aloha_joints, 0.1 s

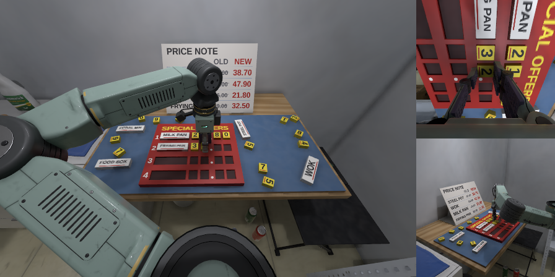R joints -72 109 76 123 67 91 -148, 606 44 50, 1 0 -100, 100 9 1, 31. Torso joints 580. Base. Head 4 46. Camera 236 6 460, 69 5 -72, 8 -100 0
[-1.260, 1.899, 1.320, 2.138, 1.169, 1.594, -2.586, 0.26, 0.580, 0.000, 0.000, 0.000, 0.076, 0.800]

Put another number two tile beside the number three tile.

[-1.260, 1.898, 1.321, 2.139, 1.170, 1.592, -2.586, 0.35, 0.579, 0.000, 0.000, 0.000, 0.076, 0.800]
